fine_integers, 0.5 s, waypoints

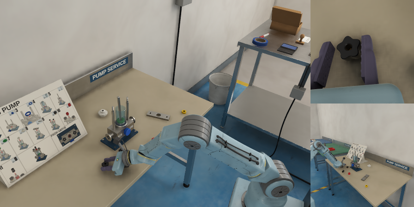R 730 147 803, 88 28 -38, 30 -95 -1, 40. Base. Camera 220 840 1752, 32 -74 -59, -90 -42 5
72994,14718,80296,-24443,-3711,-16377,4048,0,0,0

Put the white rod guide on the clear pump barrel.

71834,14011,82569,-24445,-3712,-16380,4051,-4,-3,0
